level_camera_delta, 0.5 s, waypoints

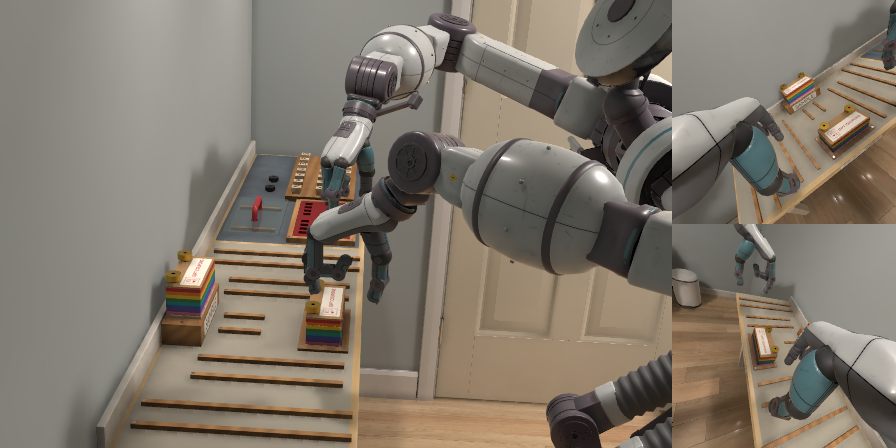R 49 516 1473, 11 99 -9, -62 0 -78, 44, tips 21 14 153, 21 102 154, 9 54 93. L 34 519 1134, 4 99 14, 97 0 -24, 45, tips 22 -13 153, 22 -102 154, 9 -54 93. Base. Camera 681, 2 35 94, 100 -4 0

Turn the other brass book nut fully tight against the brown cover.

done
